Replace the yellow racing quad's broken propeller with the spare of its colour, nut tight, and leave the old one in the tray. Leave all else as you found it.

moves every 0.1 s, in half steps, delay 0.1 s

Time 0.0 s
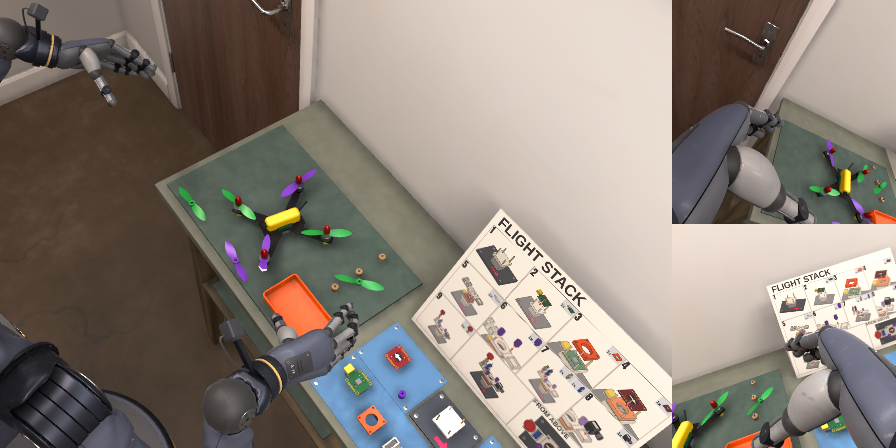C557 R509756374506557582598481507096t515488623i521606624m504606625r487607622l472604602e472807300 L420750487574549454455485412096t515512623i521394624m504394625r487393622l472396602e318780468

hold
B500500494
B500500480
R500500498 B500500462
L505500497 B500500447
B500500440
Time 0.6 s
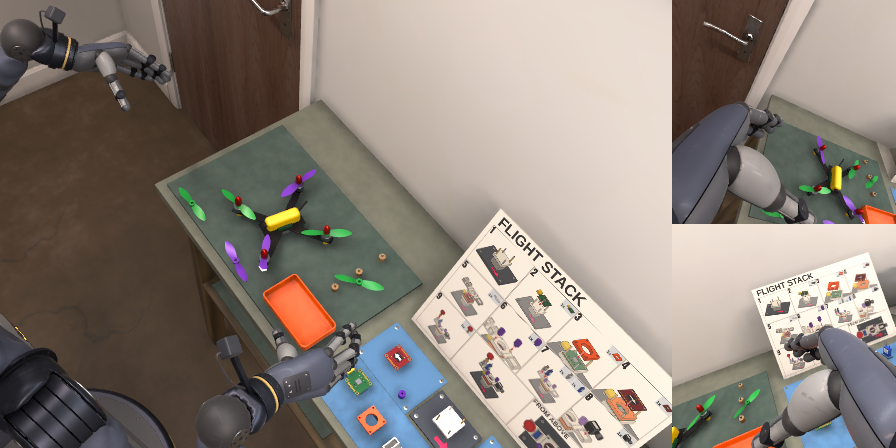C557 R510756364512557581598481499096t515488623i521606624m504606625r487607622l472604602e470807294 L430750483571549449449485415096t515512623i521394624m504394625r487393622l472396602e325780471

R501500496 B500500439
B500500447
B500500460
R500500502 B500500479
R499500504
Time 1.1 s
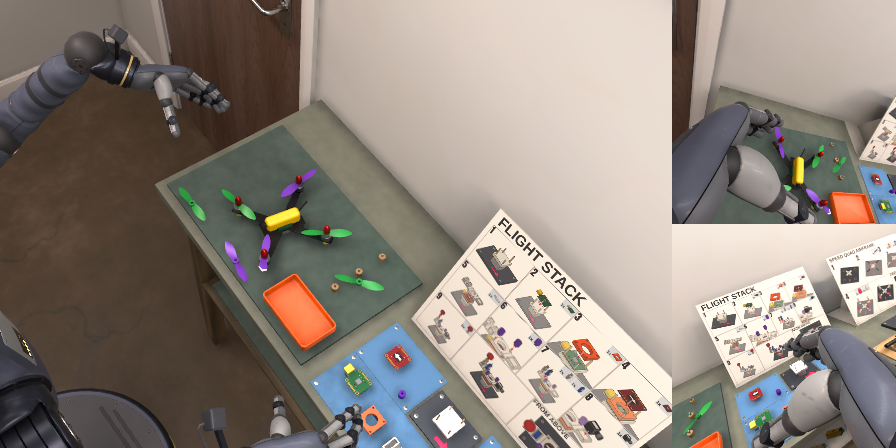C557 R511756336527557578596481481096t515488623i521606624m504606625r487607622l472604602e457807275 L455750468560549436434485427096t515512623i521394624m504394625r487393622l472396602e351780476

R499500506 L495500503
hold
hold
hold
hold
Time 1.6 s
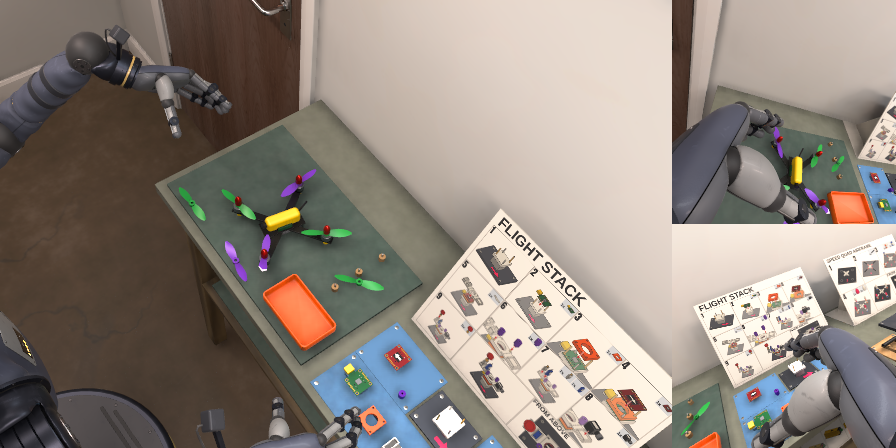C557 R511756336527557578596481481096t515488623i521606624m504606625r487607622l472604602e456807274 L455750468560549436434485427096t515512623i521394624m504394625r487393622l472396602e352780477

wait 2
L500498498498500500500
L502496492492500498500
L502494486484500498500e491498502
L502490478478500496500e489494503
L503486474470500496500e489494503
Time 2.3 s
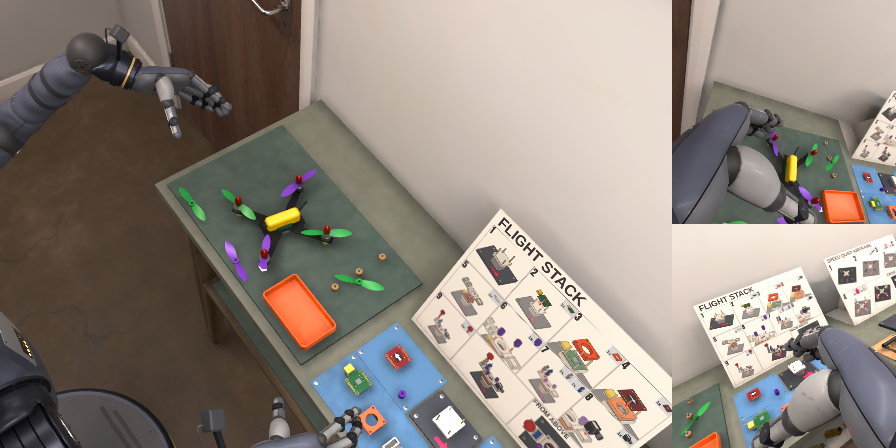C557 R511756336527557578596481481096t515488623i521606624m504606625r487607622l472604602e456807274 L455749466560544433433481428096t515512623i521394624m504394625r487393622l472396602e351780477

L502482468460500496500e487496503
L503478464452500496500e487496503
L502476461445502498500e485496502
L498474460436502500500e481494503
L495472462429500502500e481492503
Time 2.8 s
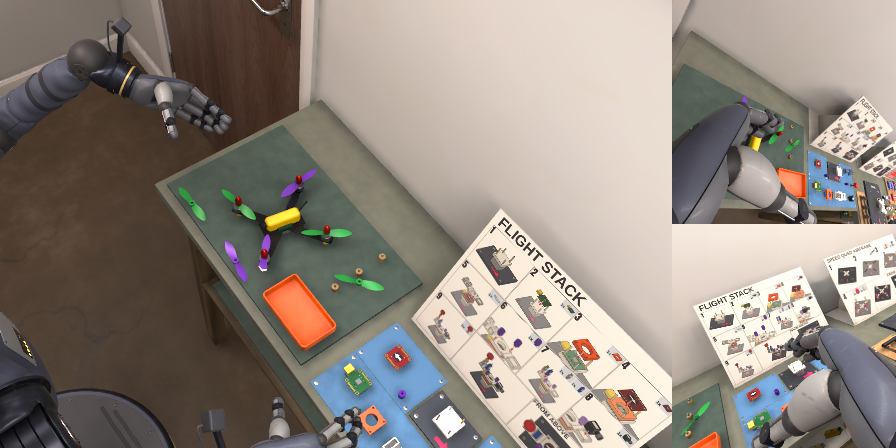C557 R511756336527557578596481481096t515488623i521606624m504606625r487607622l472604602e456807274 L455743457561514422433457440096t515512623i521394624m504394625r487393622l472396602e348778477

L495472464422500507500e479492503
L494470467412502512500e476490504
L492472475405502517500e474490504
L492474482401502522500e477490502
L494478490397504525500e475490502
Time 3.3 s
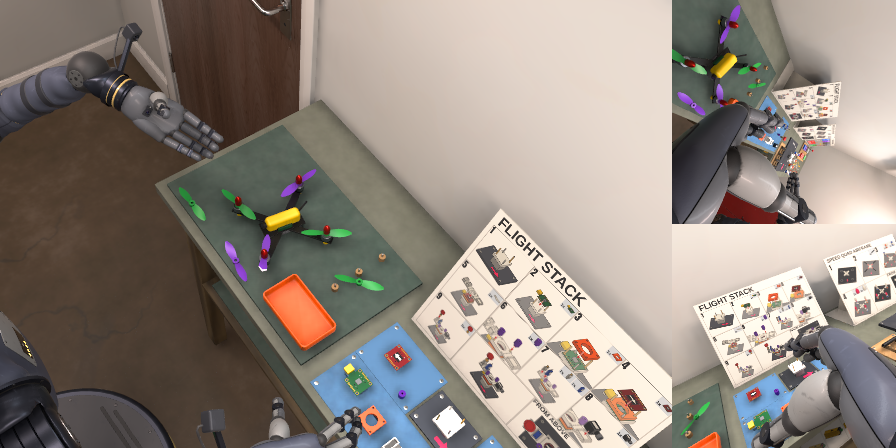C557 R511756336527557578596481481096t515488623i521606624m504606625r487607622l472604602e457808274 L454733448562462432439421489096t515512623i521394624m504394625r487393622l472396602e342776479

L496484499393504530500e473490501
L496492507390504536500e473490501
L497502514387506537500e471490501
L499510518385506538500e471488501
L500518523384504540500
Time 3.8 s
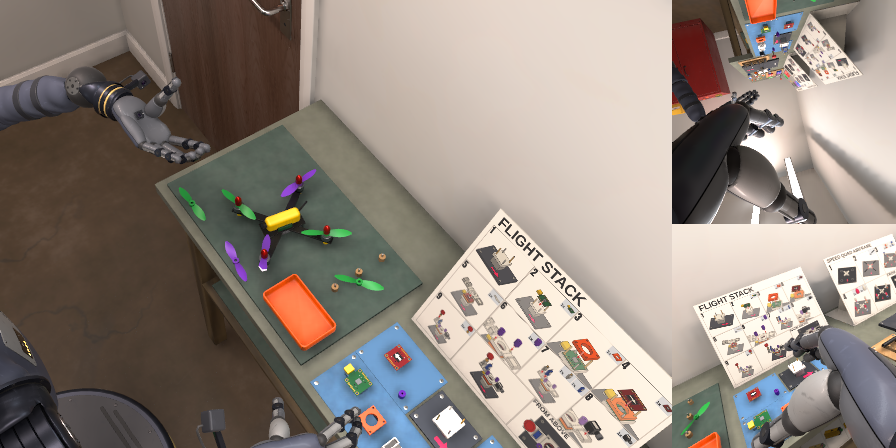C557 R511756336527557578596481481096t515488623i521606624m504606625r487607622l472604602e456807274 L454729450578440485465437569096t515512623i521394624m504394625r487393622l472396602e334773479

L500526525386504541500
L498534524387504539500
L498540524389502538500
L498546524394500537500
L496548524398498534500
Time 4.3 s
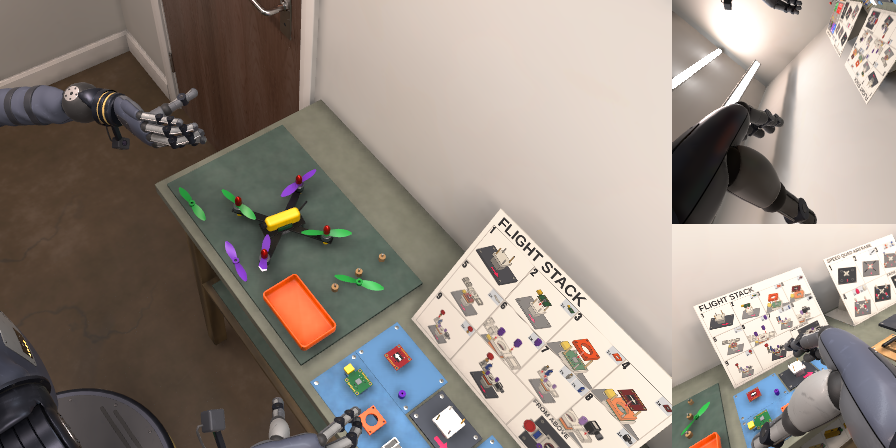C557 R511756336527557578596481481096t515488623i521606624m504606625r487607622l472604602e456807274 L454738459595485527477522595096t515512623i521394624m504394625r487393622l472396602e327770479

L495550521405496531500
L491550518410496528500
L490546516417494524500
L490544514428492523500
L491540512437490519500e486488498
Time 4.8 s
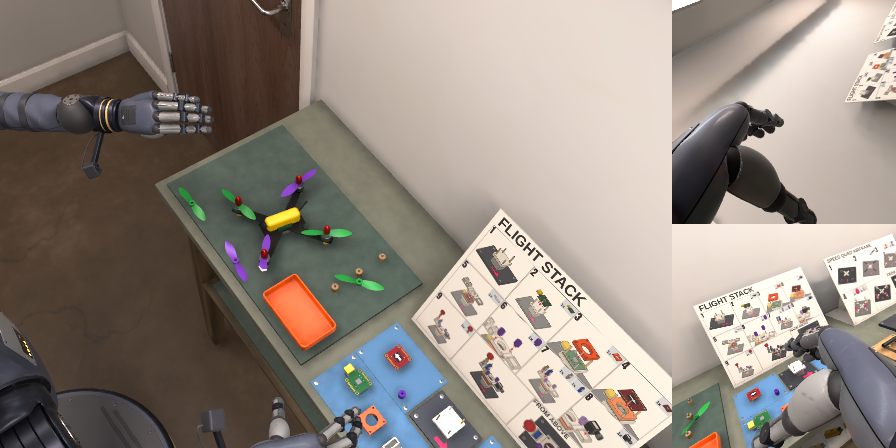C557 R511756336527557578596481481096t515488623i521606624m504606625r487607622l472604602e456807274 L452753464591536520459578547096t515512623i521394624m504394625r487393622l472396602e322768478

L491534510447492515500
L492530508455492513500
L492522506464494511500
L495516503476496506500
L498508501487498503500
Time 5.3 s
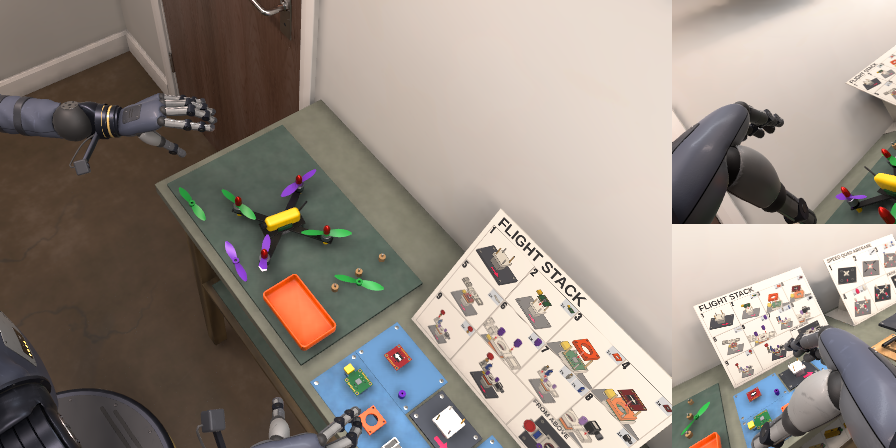C557 R511756336527557578596481481096t515488623i521606624m504606625r487607622l472604602e457807274 L450763466583556504444583504096t515512623i521394624m504394625r487393622l472396602e318766478

hold
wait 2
Rr500499500
Ri501500500m501500500r500480501l501492504
Ri502500500m502500500r501448487l503463506
Rr502437457l507439486
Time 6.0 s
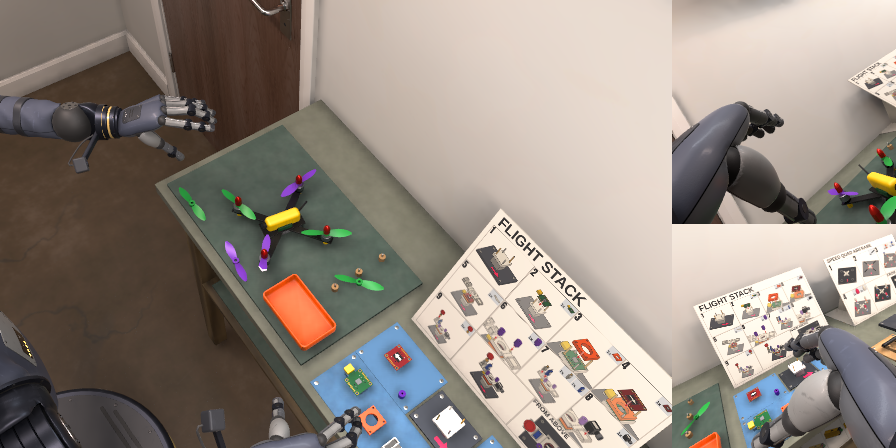C557 R511756336527557578596481481096t515488623i521606624m504606625r487602622l472603603e457807274 L450764466582557502443582499096t515512623i521394624m504394625r487393622l472396602e318766478

Ri502500500r502457447l506445457
Rr502485460l504473453
Rr501498486l501496471
Rr500500498l500501491
Rr500500497l501500497
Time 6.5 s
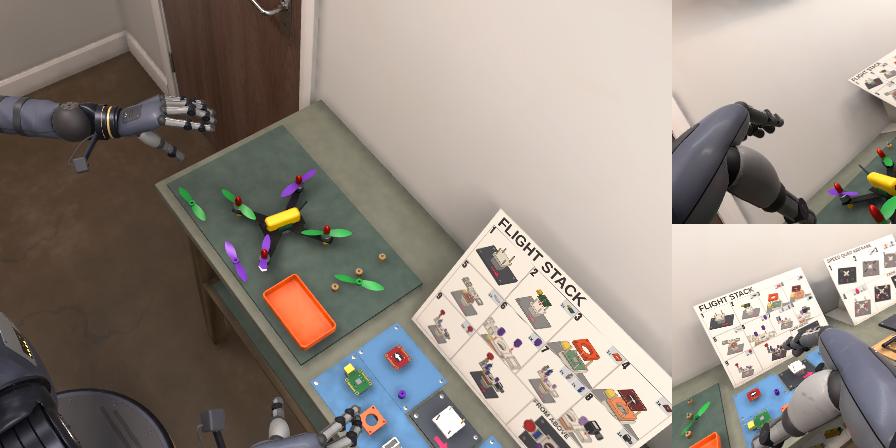C557 R511756336527557578596481481096t515488623i524605624m506606625r490540569l478539563e457807274 L450764466582557502443582499096t515512623i521394624m504394625r487393622l472396602e318766478

Rr500500498 Li499500500m500507500r500502500
Rr500500498l500500499 Li497500500m500533494r500520501l501508504
Rr500500499 Li495500500m501556473r501552487l503537506
Li495500500m502552457r502563457l507561486
Lm502529460r502543447l506555457
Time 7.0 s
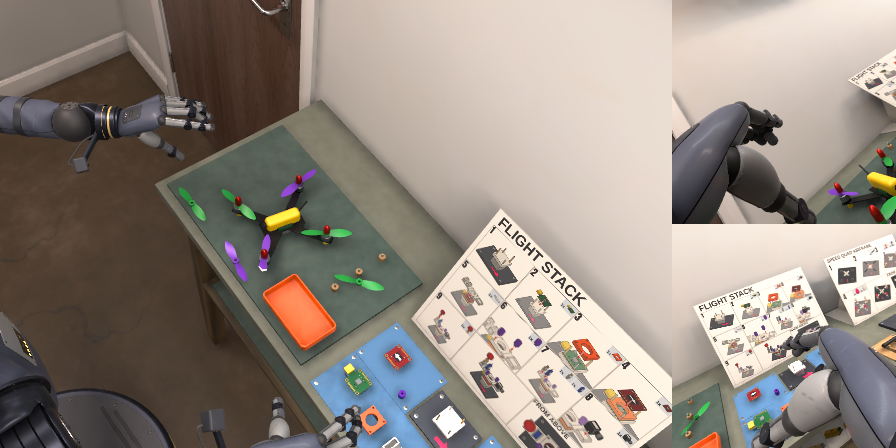C557 R511756336527557578596481481096t515488623i524605624m506606625r490540567l479539560e457807274 L450764466582557502443582499086t515512623i518395624m505427618r488417622l473408607e318766478

Lm501509477r502515460l505527453
Lm501502491r501501486
Lm500500494r500500498l500499491
Lm500500496r500500498
R504500509497500497500t500508501i500489501m500492500 L503502495501502504500t500492502i500514502r500500497l500500499
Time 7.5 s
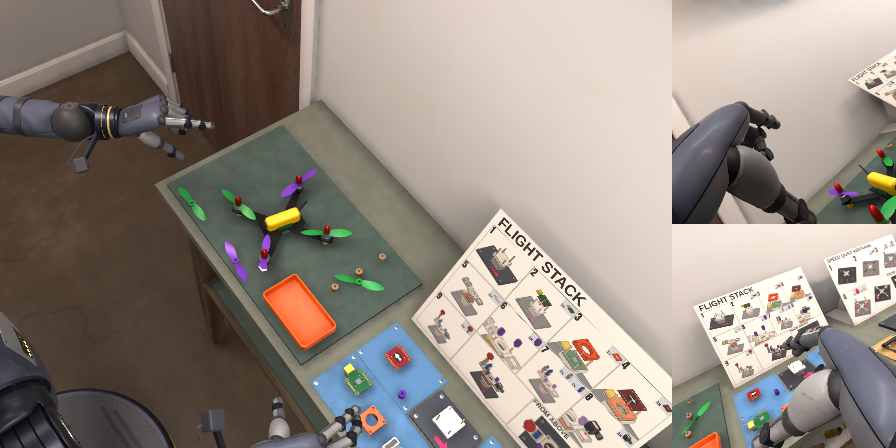C557 R511756336527557578596481481096t515488623i524605624m506606625r490540567l479539560e457807274 L450764466582557502443582499072t515512623i515395624m506457577r490460570l479461561e318766478

R511502523489500493500t500512501i500485501m500488500 L512506487503506513500t500488501i500517498r500500497l500500499
R519504540480500491500t500512501i500487500m500488500 L520510478505510520500t500489501i500515496
R523506554474500487500t500512500i500489500m500488500 L525512473506512524500t500490499i500512487
R528508561471500484500t500513500i500488500m500488500 L527514468507514529500t500491494i501512485
R529508565469500484500t500513500i500487500m500488500 L528514464507516531500t500488487i501511488
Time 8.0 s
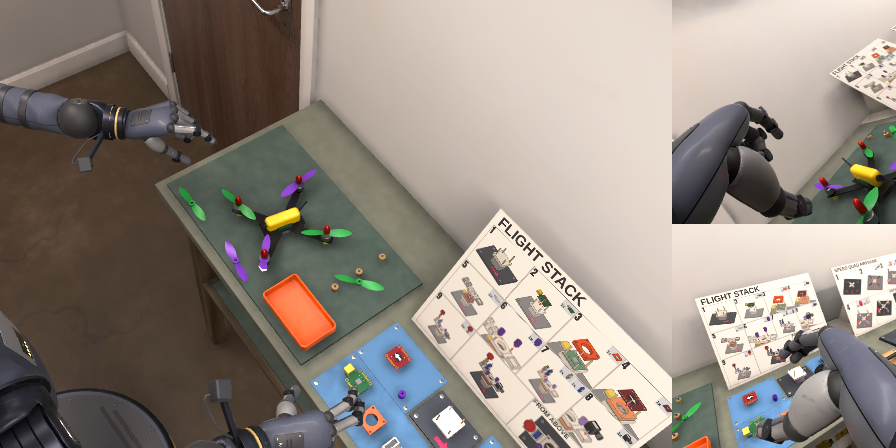C557 R515757344531565570595472484075t515501624i524589625m506593625r490540567l479539560e462801271 L453766462574567499433574505049t515499624i515415620m506457574r490460566l479461560e323755481

R527508565472498482500t500512500i500488500m501488500 L530514464506516533500t500489483i501510494e556400506
R527508563472498480500t500511500i500488500m501488500 L530514464506516533500t500490487i501509499
R525508556476494479500t500510500i500488500m500488500 L529514466508516533500t501488493i501505500e569392487
R520506544483488477500t500509500i500495500m500488500e518474503 L528514470509514531500t501489498i500505500
R515506537488484474500t500509500i500495500m500495500 L529514468507514531500t501491500i500501500
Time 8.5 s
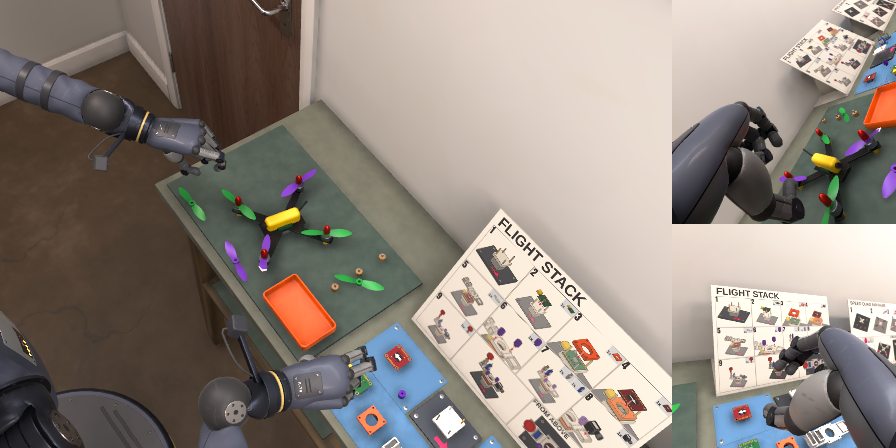C557 R523760359541575551589454496037t515520624i524569626m507573625r490540567l479539560e476783270 L460771452551586495417551521023t516482607i517431608m506457574r490460566l479461560e340728481

R514506535489482472500t500503500i500498500m500495500 L528514464507516531500t500494498i501509496m500500498r500500498l500500498
R515508537489482470500t500504500 L528516462507516531500t500501500i500502500m500499500r500500499l501500500
R515508537491482471500t500506499i499496499m500495499r500500499 L530518462507516531500t501500500m500500501
R515508537490482473500t500501500i500499500m500499500 L532516463507516531500t501499501r500500501l500500501
R518508536490482473500t500501500 L532516463507516531500t501495498i501506498m500500499r500499500
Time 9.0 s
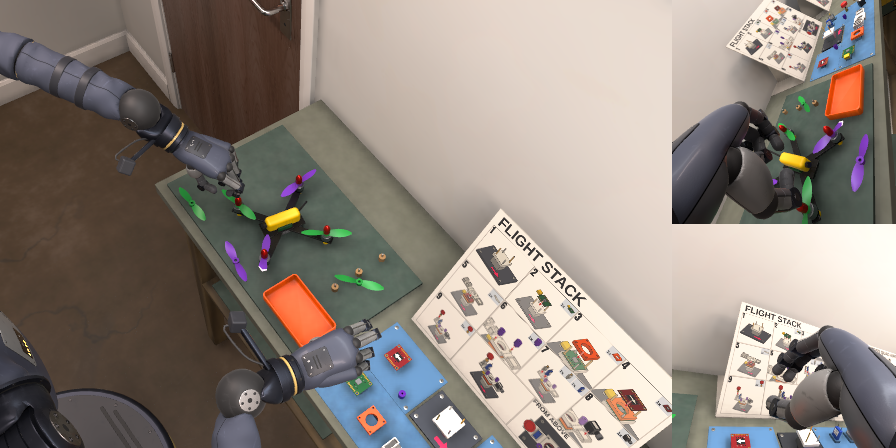C557 R528762369552569550574434515021t515528624i524564625m506565625r490540567l479539560e476784270 L467776443525597496410524536013t517474606i518435607m506456574r490460565l479461559e359721477

R516508535489482470500i500502500 L530516464507516529500t501485494i503515493m500500497r500499498l500500498e577492472
R515508537489482470500i500501500 L522514471506512524500t500499500i500499500m500499500r500499500l501500500
R514506535490482475500 L516508479504508517500t500503502m500500502r500500501
R511504528493484480500 Lm500500502l500500501
R510502519496490484500
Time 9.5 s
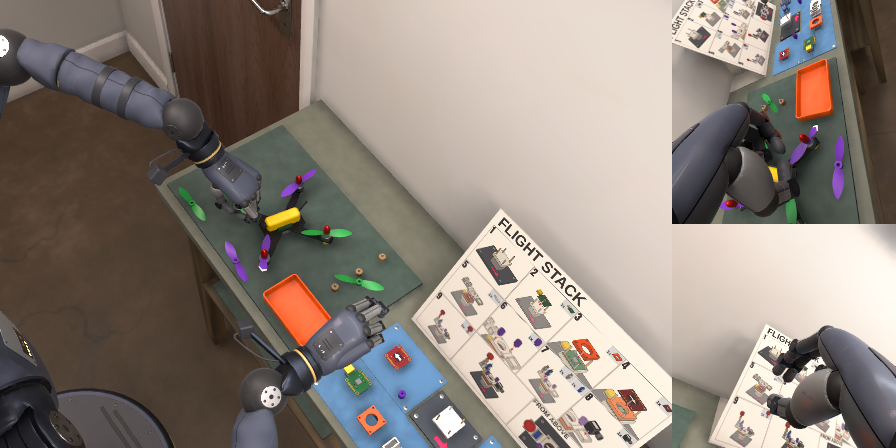C557 R533764379560561552551421534021t515529624i524565625m506565625r490540566l479539560e476785272 L473780435501600500412500548005t518467605i518438606m506456574r490459565l479461559e377720471

R503502511498494491500 L500500502
hold
R500500500500500500500
hold
R498500500
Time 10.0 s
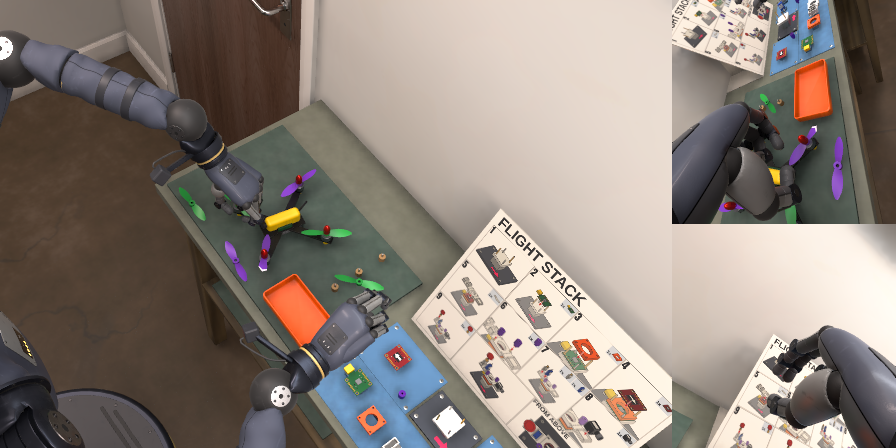C557 R534764381562558554543418538021t515529624i524565625m506565625r490540566l479539560e477786273 L473780435500600500412500548010t518471606i518435607m506456574r490459566l479461560e378721470

hold
hold
hold
hold
L515514491
L534528482
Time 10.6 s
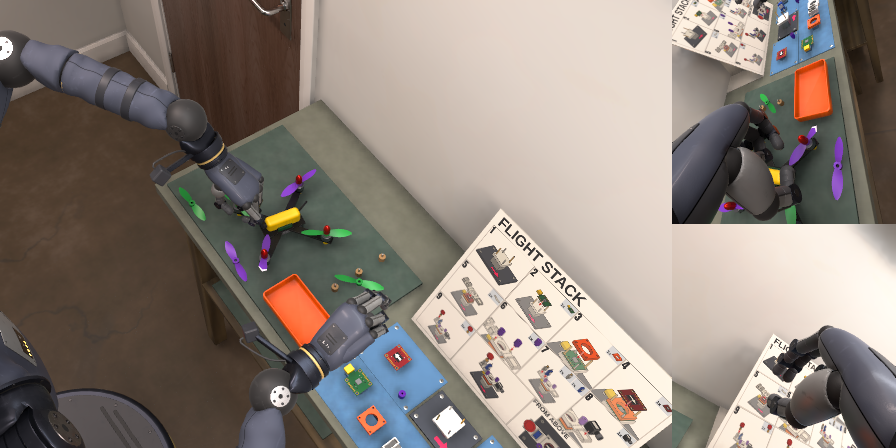C557 R534764381562558554543418538021t515529624i524565625m506565625r490540566l479539560e476786273 L473780434500600500412500548010t518471606i518435607m506456574r490459566l479461560e377721470

L551544472
L557552469
L543558476e549528478
L522556485e533524486
L508546494e518520494
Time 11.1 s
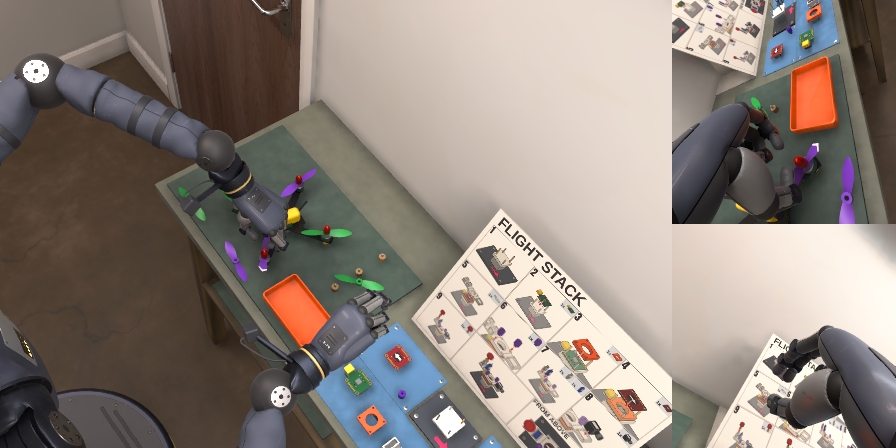C557 R534764381562558554544418538021t515529624i524565625m506565625r490540566l479539560e476786273 L485793428499600500412499548010t518471606i518435607m506456574r490459566l479461560e390727465

L502536500
L500528502
L500520500
L500510498
hold
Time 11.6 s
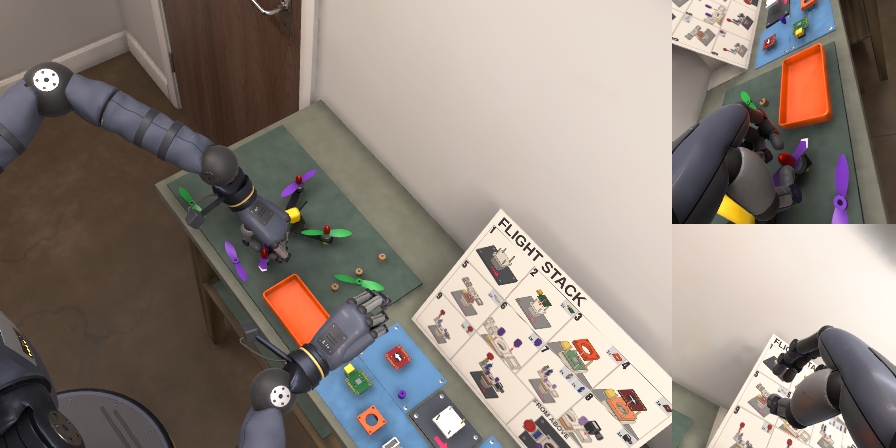C557 R534764381562558554543418538021t515529624i524565625m506565625r490540566l479539560e476786273 L486801427500600500412500548010t518471606i518435607m506456574r490459566l479461560e393732465

L498500500
hold
L500500502t500496500i500504500
L500502502499500498500t500495500
L500504502497500495500i501505500
L498502500497502495500i501505500
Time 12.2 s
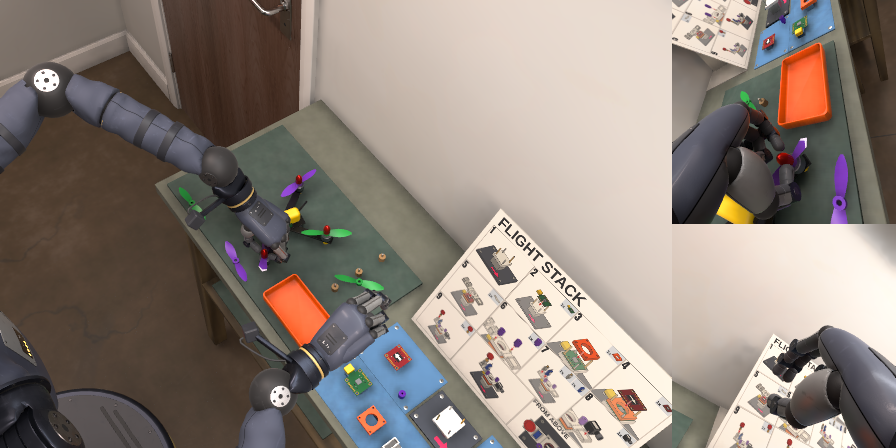C557 R534764381562558554543418538021t515529624i524565625m506565625r490540566l479539560e476786273 L485802427501600500412501548006t518468606i518437608m506457574r490459566l479461560e392732465

Lt500503500
Li500505500
L500500500t501492495i501509495m500500499r500500499l500500499
Lt502480489i503517488m500500497r500500497l501500497
Lt504472483i506522481
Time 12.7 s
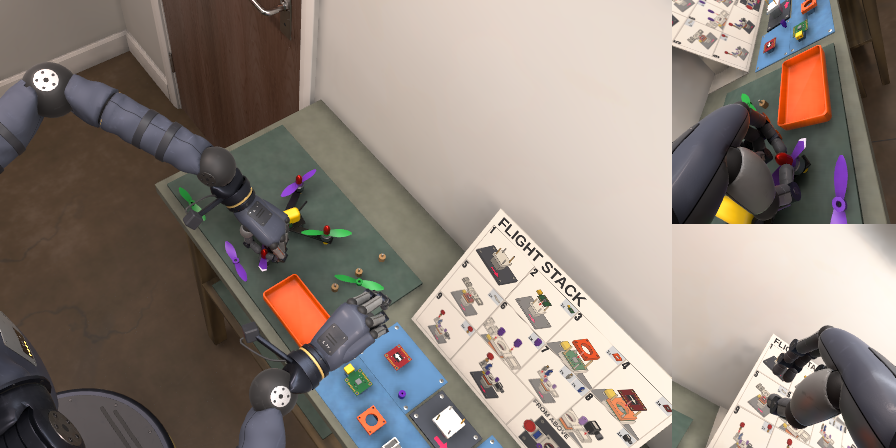C557 R534764381562558554543418538021t515529624i524565625m506565625r490540566l479539560e476786273 L486802427503600498413503549003t518468606i518443608m506457574r490459566l479461559e392733466

Lt503477486i505520484m500500497r500500497
Lt502480489i504519487m500500497r500500497l501499497
Lt501484492i503516490m500500497
Lt502481489i504518487m500500497r500500497
Lt503479487i505520485m500500497r500500497l500500498
